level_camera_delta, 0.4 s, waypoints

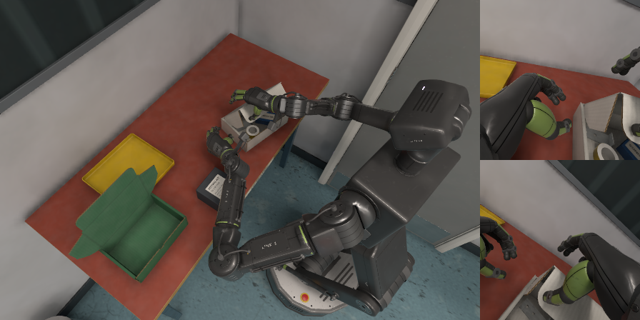R 35 881 741, -43 86 26, -73 -50 46, 79, tips 15 0 124, 23 94 125, 6 94 126, -10 40 66, -21 39 59. L -33 954 681, 22 57 79, 92 14 -36, 34, tips 15 -22 124, 23 -71 125, 6 -71 125, -10 -40 66, -21 -39 59. Base. Camera 1969, 3 86 51, 100 -3 0

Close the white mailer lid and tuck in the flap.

R500505502495503493499t500499500i500500500m500500500r500500500l500500499 L472500524477539522501t500500500i500500500r500500500l501500500 B500500500
